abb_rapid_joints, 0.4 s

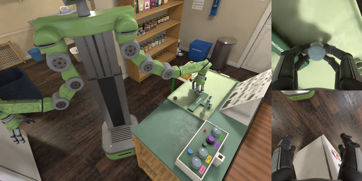R joints 75 -6 45 79 106 164 37, 188 -583 107, 0 0 -100, 100 -10 0, 126, tips 18 -74 147, 18 74 147, -18 74 147, -18 -74 147. L joints 88 36 10 47 142 115 43, 95 751 27, 0 0 -100, -98 18 0, 36, tips 18 26 146, 18 -26 146, -18 -26 147, -18 26 146. Torso joints 696. Base. Camera 801 99 853, -72 11 -69, 22 97 -8
T_ROB_R: MoveAbsJ [74.5,-6.2,44.9,79.4,105.7,164.3,36.7], vmax, fine, tool0;
T_ROB_R: g_MoveTo 126.1;
T_ROB_R: Set_thumb [18.4,-73.8,146.7];
T_ROB_R: Set_index [18.4,73.7,146.7];
T_ROB_R: Set_middle [-18.4,73.7,146.7];
T_ROB_R: Set_ring [-18.4,-73.7,146.7];
T_ROB_L: MoveAbsJ [88.5,36.4,9.9,47.2,142.0,114.5,43.4], vmax, fine, tool0;
T_ROB_L: g_MoveTo 35.7;
T_ROB_L: Set_thumb [18.4,25.9,146.5];
T_ROB_L: Set_index [18.4,-25.9,146.1];
T_ROB_L: Set_middle [-18.4,-26.1,146.5];
T_ROB_L: Set_ring [-18.4,25.8,146.2];
Set_torso [695.9];
Set_base [0.0,0.0,0.0];

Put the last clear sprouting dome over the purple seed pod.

T_ROB_R: MoveAbsJ [74.5,-6.2,44.8,79.4,105.7,164.3,36.8], vmax, fine, tool0;
T_ROB_R: Set_middle [-18.4,73.6,146.7];
T_ROB_R: Set_ring [-18.4,-73.6,146.7];
T_ROB_L: MoveAbsJ [88.4,35.8,10.8,47.9,141.3,116.0,42.7], vmax, fine, tool0;
T_ROB_L: g_MoveTo 32.7;
T_ROB_L: Set_thumb [18.4,24.7,146.3];
T_ROB_L: Set_index [18.4,-24.4,145.6];
T_ROB_L: Set_middle [-18.4,-22.8,145.5];
T_ROB_L: Set_ring [-18.4,22.4,145.7];
Set_base [0.0,0.1,0.0];
